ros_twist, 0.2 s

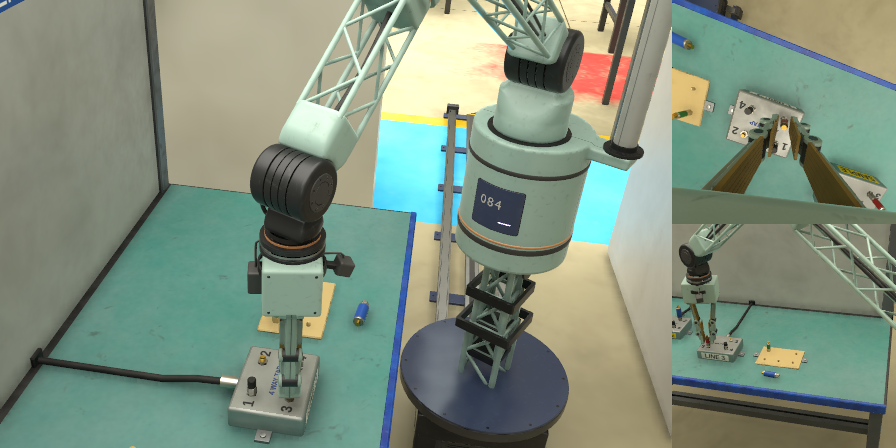R 969 49 966, 0 0 -100, 76 64 0, 23. Base. Camera 1625 582 1771, -69 -49 -53, -60 80 5

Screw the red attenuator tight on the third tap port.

twist: {linear: {x: -0.002, y: 0.000, z: -0.003}, angular: {x: 0.00, y: 0.00, z: 1.47}}
gripper: {position: 0.023}
cmd_vel: {linear: {x: 0.000, y: 0.000}, angular: {z: 0.00}}
